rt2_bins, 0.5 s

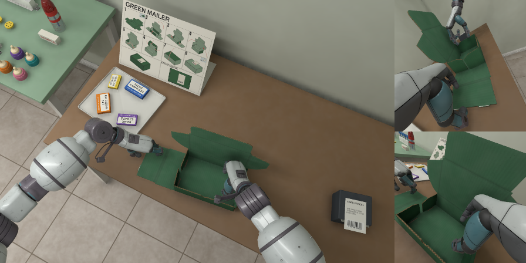R 658 -82 106, -7 20 -98, 96 29 -1, 36, tips 21 19 153, 21 97 154, 9 54 92. L 665 246 30, 6 -15 -99, -37 91 -16, 37, tips 23 -19 142, 22 -98 144, 9 -54 93. Base. Camera 340 -93 1260, 37 14 -92, 37 -93 0

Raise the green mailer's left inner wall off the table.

0 128 132 68 128 128 128 177 128 128 128 128 128 128 128 128 128 128 128 122 128 128 128 176 128 128 128 128 128 128 128 128 128 128 128 128
